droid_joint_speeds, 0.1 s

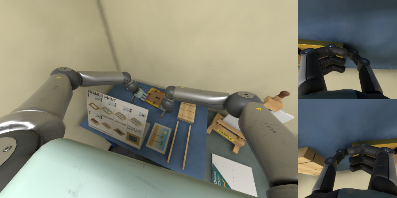R joints 76 8 -106 81 -67 -33 89, 572 -17 18, 37 -7 -93, 29 95 4, 0, tips 0 1 144, 23 11 109, 0 11 109, -23 11 108. L joints 76 40 -105 81 -43 -13 19, 649 223 19, 35 -15 -93, 32 95 -3, 0, tips 0 0 145, 23 -11 108, 0 -11 108, -23 -11 108. Torso joints 851. Base. Head 15 52. Camera 128 20 711, 59 16 -79, 25 -97 0

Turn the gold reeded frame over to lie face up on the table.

[-0.02, -0.24, 0.04, -0.34, -0.07, 0.11, -0.06, 1.00, 0.000, 0.000, 0.000, 0.000, 0.000, 0.000, 0.000, 0.000, 0.000, 0.000, 0.000, 0.000, -0.02, -0.09, 0.03, 0.02, -0.04, -0.07, 0.08, 1.00, 0.000, 0.000, 0.000, 0.000, 0.000, 0.000, 0.000, 0.000, 0.000, 0.000, 0.000, 0.000, -0.001, 0.000, 0.000, 0.00, 0.00, 0.00]
